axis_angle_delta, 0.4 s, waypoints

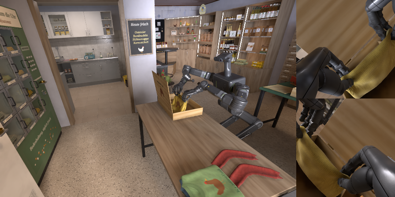R 574 -22 958, 25 18 -95, 83 46 31, 4, tips 15 33 125, 20 51 126, 4 53 125, -12 47 122, -28 87 110. L 556 121 959, 30 -11 -95, -92 23 -32, 3, tips 17 -35 124, 21 -53 126, 4 -54 124, -13 -47 121, -28 -49 109. Base. Camera 1052 1245 1543, -12 -90 -42, -99 15 -6

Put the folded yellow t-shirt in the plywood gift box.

right position: -5.4 -0.5 -5.1; rotation: -0.69 0.59 0.42 2.8; gripper: 0.0; thumb: 0.1 1.6 -0.5; index: -0.1 -1.2 -0.5; middle: 0.0 -0.3 -0.2; ring: 0.0 0.1 0.0; little: 0.0 0.3 -0.1
left position: -5.4 -0.4 -5.2; rotation: 0.43 0.80 -0.41 2.9; gripper: 0.0; thumb: 0.2 -2.9 -1.3; index: -0.2 2.0 -0.9; middle: 0.1 0.5 -0.2; ring: 0.0 0.1 0.0; little: 0.0 0.0 0.0
base: 0.0 0.0 0.0
